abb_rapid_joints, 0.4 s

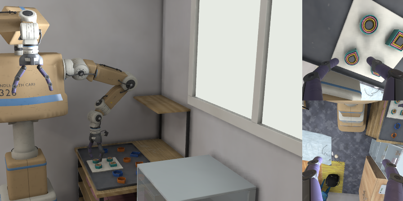R joints 145 -16 -98 72 -84 57 87, 283 25 513, 0 0 -100, 0 100 0, 126, tips 0 -74 146, 0 74 147. L joints -18 78 -86 129 22 -48 -86, -21 378 44, 0 0 -100, 93 37 0, 60, tips 0 38 146, 0 -38 147. Torso joints 591. Base. Camera 1780 -155 781, -88 43 -21, 43 90 1
T_ROB_R: MoveAbsJ [145.2,-16.5,-98.4,71.9,-84.2,57.4,87.3], vmax, fine, tool0;
T_ROB_R: g_MoveTo 126.1;
T_ROB_R: Set_thumb [0.0,-74.4,146.1];
T_ROB_R: Set_index [0.0,73.6,146.7];
T_ROB_L: MoveAbsJ [-17.8,78.4,-86.2,128.6,22.1,-47.9,-85.5], vmax, fine, tool0;
T_ROB_L: g_MoveTo 59.7;
T_ROB_L: Set_thumb [0.0,38.4,145.8];
T_ROB_L: Set_index [0.0,-37.8,146.5];
Set_torso [591.0];
Set_base [0.0,0.0,0.0];

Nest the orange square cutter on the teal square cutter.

T_ROB_R: MoveAbsJ [145.2,-16.5,-98.4,71.8,-84.2,57.5,87.2], vmax, fine, tool0;
T_ROB_L: MoveAbsJ [-12.9,90.9,-81.8,129.8,6.6,-38.8,-60.6], vmax, fine, tool0;
T_ROB_L: g_MoveTo 61.3;
T_ROB_L: Set_thumb [0.0,39.0,145.8];
T_ROB_L: Set_index [0.0,-38.4,146.6];
Set_base [0.0,0.2,0.0];
